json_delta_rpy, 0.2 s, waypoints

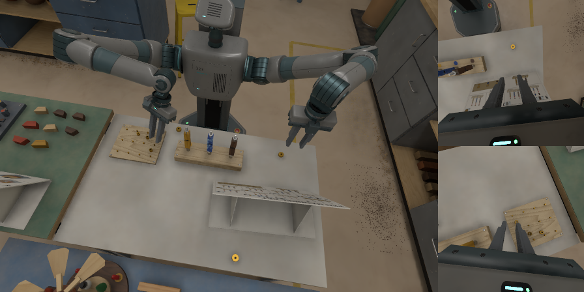R 503 -173 936, 34 -18 -92, -46 -89 0, 26. L 524 358 1085, 0 0 -100, -1 100 0, 36. Base. Camera 998 110 1756, -52 -2 -85, -15 99 7

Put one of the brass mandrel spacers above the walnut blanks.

{"right": {"position": {"x": 9.7, "y": -30.3, "z": -39.8}, "rotation": {"roll": 0.0, "pitch": 0.1, "yaw": -2.0}}, "left": {"position": {"x": 0.1, "y": -0.4, "z": 0.3}, "rotation": {"roll": 0.0, "pitch": 0.1, "yaw": 0.0}}, "base": {"forward": -0.1, "left": -0.2, "turn_left": 0.0}}
